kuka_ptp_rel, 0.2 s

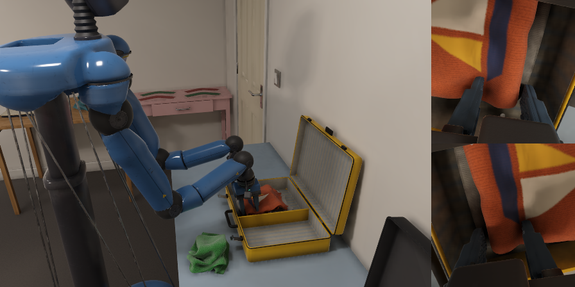R joints -22 16 92 0 -99 -65, 526 -38 48, 13 6 -99, 99 -7 12, 46. L joints -15 15 93 3 -100 -80, 533 87 47, 12 -8 -99, -99 8 -12, 48. Torso joints 664. Base. Camera 163 -1127 831, 19 90 -40, 97 -23 -4

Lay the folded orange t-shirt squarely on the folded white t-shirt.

R: PTP_REL {A1 0.21, A2 0.33, A3 -0.48, A4 0.04, A5 0.16, A6 -0.21}
R: GRIP(35.0)
L: PTP_REL {A1 0.01, A2 0.59, A3 -0.83, A4 -0.01, A5 0.23, A6 -0.03}
L: GRIP(34.7)
